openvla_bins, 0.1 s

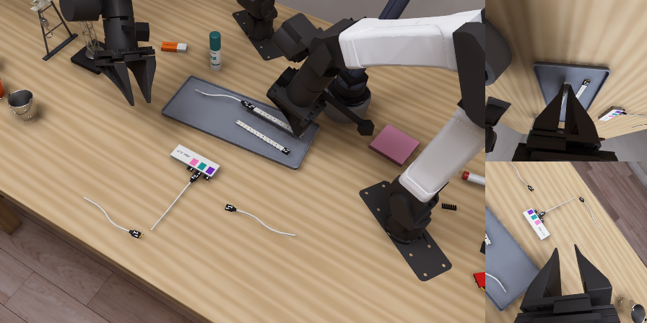R -189 -116 833, 8 96 26, -79 22 -57, 30. L 115 -62 912, -28 38 88, -59 66 -47, 9. Camera 741, 2 -58 -81

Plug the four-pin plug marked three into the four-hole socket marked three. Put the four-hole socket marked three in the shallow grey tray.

128 128 128 128 128 128 101 128 128 128 128 128 128 0
